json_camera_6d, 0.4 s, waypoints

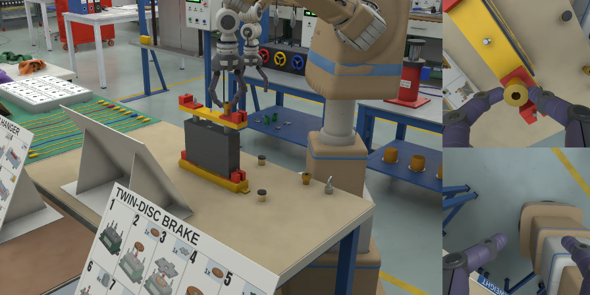R 120 -242 1942, 1 92 40, 100 1 -5, 64, tips 0 -19 146, 0 62 147. L 18 -133 1386, 0 92 40, 97 -10 21, 23, tips 0 20 146, 0 -20 146. Base. Camera 1510, -1 -91 -40
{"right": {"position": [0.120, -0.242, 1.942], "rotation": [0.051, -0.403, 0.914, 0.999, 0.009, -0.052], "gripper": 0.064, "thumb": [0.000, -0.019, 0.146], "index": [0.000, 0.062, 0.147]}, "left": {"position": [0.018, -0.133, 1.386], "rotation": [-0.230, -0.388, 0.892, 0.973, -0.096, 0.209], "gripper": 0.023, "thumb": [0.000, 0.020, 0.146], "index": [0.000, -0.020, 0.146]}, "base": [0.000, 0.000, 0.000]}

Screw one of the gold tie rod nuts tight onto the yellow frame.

{"right": {"position": [0.120, -0.241, 1.942], "rotation": [0.051, -0.403, 0.914, 0.999, 0.009, -0.052], "gripper": 0.064, "thumb": [0.000, -0.019, 0.146], "index": [0.000, 0.062, 0.147]}, "left": {"position": [0.018, -0.132, 1.386], "rotation": [-0.469, -0.348, 0.812, 0.883, -0.193, 0.427], "gripper": 0.031, "thumb": [0.000, 0.024, 0.146], "index": [0.000, -0.024, 0.146]}, "base": [0.000, 0.000, 0.000]}
